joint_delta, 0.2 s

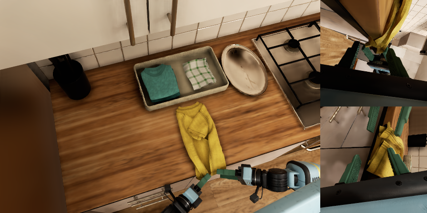R joints 85 43 -76 129 -145 37 122, 455 6 900, 43 80 -42, 20 37 91, 56. L joints 65 59 -59 130 -124 17 -86, 452 82 906, 45 -86 -25, 12 -22 97, 56. Torso joints 375. Base. Camera 358 306 1944, 40 -13 -91, -29 -96 1

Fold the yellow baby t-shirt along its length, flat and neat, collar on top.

R512496498485519496488500 L517497489487519496487500
